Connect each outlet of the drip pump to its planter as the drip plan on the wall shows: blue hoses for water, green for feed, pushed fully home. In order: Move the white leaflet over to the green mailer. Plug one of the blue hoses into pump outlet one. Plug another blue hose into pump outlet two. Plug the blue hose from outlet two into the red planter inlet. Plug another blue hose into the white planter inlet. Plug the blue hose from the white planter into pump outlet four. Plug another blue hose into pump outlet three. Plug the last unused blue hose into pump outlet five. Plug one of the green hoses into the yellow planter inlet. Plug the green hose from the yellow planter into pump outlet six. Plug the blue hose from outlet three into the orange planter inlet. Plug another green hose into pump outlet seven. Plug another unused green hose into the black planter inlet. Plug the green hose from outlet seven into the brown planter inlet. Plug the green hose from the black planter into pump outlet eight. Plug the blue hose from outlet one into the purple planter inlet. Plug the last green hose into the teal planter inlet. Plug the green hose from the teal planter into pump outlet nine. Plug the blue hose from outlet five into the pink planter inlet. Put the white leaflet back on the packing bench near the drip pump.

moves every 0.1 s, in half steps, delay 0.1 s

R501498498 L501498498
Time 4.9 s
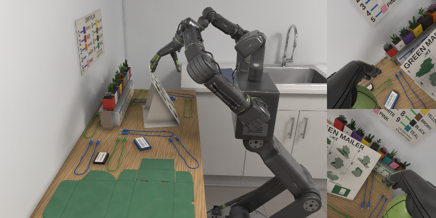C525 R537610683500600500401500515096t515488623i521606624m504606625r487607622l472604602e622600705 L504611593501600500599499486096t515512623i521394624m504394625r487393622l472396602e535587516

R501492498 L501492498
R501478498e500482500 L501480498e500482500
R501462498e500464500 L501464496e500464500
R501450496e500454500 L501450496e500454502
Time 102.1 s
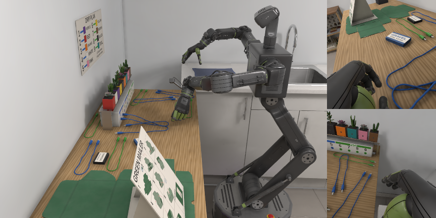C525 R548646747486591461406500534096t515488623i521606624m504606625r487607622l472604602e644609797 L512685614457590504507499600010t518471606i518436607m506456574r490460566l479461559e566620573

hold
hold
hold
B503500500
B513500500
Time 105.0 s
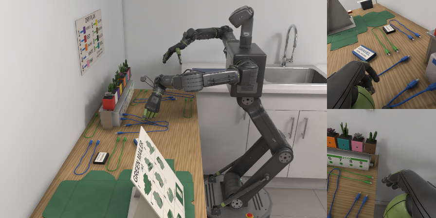C525 R516646749486591461406500534096t515488623i521606624m504606625r487607622l472604602e613609800 L472685614458591505510500599033t516487609i515420611m506456574r490460566l479461559e534620576

L463496482500506502500
L463496482500504500500
L465496483500504500500e497492507
L465496483500504500500
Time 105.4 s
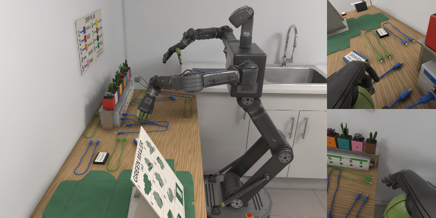C525 R516646749486591461406500534096t515488623i521606624m504606625r487607622l472604602e613609800 L463684611458591506514500599034t515487609i515420611m506456574r490460566l479461559e534620576

L476494487
L492496494
hold
hold
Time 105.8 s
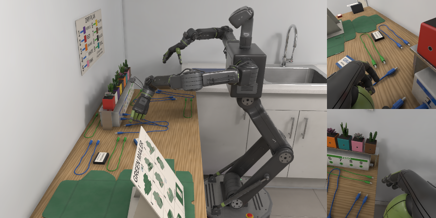C525 R516646749486591461406500534096t515488623i521606624m504606625r487607622l472604602e613609800 L459684609458591507515500599034t515487609i515420611m506456574r490460566l479461559e533620577

L494504499500522502500
L484508502500542502500
L482510502500550500500
L481512505500552500500
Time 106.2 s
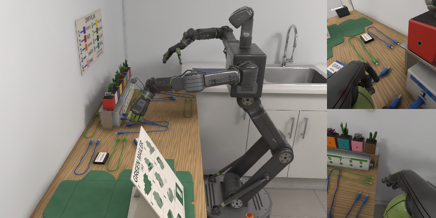C525 R516646749486591461406500534096t515488623i521606624m504606625r487607622l472604602e613609800 L456686610461591517539500592034t515487609i515420611m506456574r490460566l479461559e536620572

L481512505500552502500e518500471
L480510503500550502500
L482512504500542502500
L488522503500534500500
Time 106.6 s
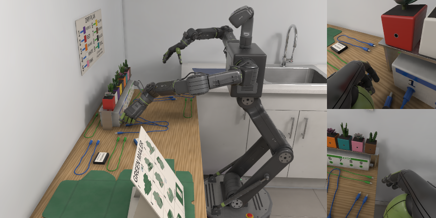C525 R516646749486591461406500534096t515488623i521606624m504606625r487607622l472604602e613609800 L452689612469590529569500572034t515487609i515420611m506456574r490460566l479461559e539621567

L494524501502520500500
L500524500t501495497i501505497
L502522500t502488497i502511497
L503518497t502488498i502511498
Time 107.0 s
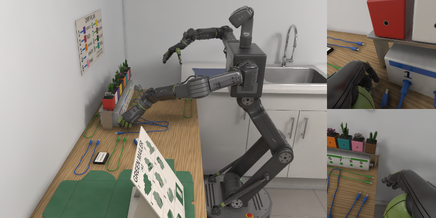C525 R516646749486591461406500534096t515488623i521606624m504606625r487607622l472604602e613609800 L451695612472590533575499566022t517479607i517428608m506456574r490460566l479461559e539624567

L506510490t501489499i501508499
L507502486t500495500i500505500
L507500486t499506500i500501500
L507500488t499505499i501503498m500500499r500500499l500500499
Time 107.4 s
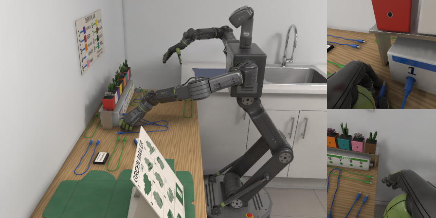C525 R516646749486591461406500534096t515488623i521606624m504606625r487607622l472604602e613609800 L452696610472590533575499566014t517474607i517433608m506456574r490460566l479461559e541625565

L509500486t500497498i502509497m500500497r500500497l500500497
L509498486t500492498i501510497l501500497
L507498486t500498501i499499502m500500502r500500502l500500501e503494495
L507498486t500501501i499496502r500500503
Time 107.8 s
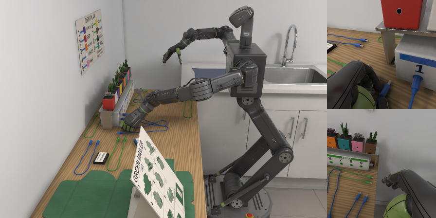C525 R516646749486591461406500534096t515488623i521606624m504606625r487607622l472604602e613609800 L453697607472590533575499566008t517471605i518441606m506456572r490460564l479461557e542625563

L507498486t500498500i500502500m500500501r500500501l500500501
L509498488t501498500i500498500m500500501r500500501l500500501
L506482490
L505466495500498500500
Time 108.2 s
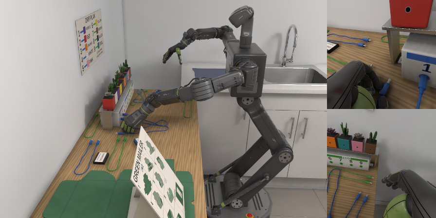C525 R516646749486591461406500534096t515488623i521606624m504606625r487607622l472604602e613609800 L455695605472590533575499566009t518470606i518437607m506456574r490460566l479461559e544624561

L508466498500482500500
L513474501500466500500
L515482505500456500500e481492525
L515488505500452500500e473492535
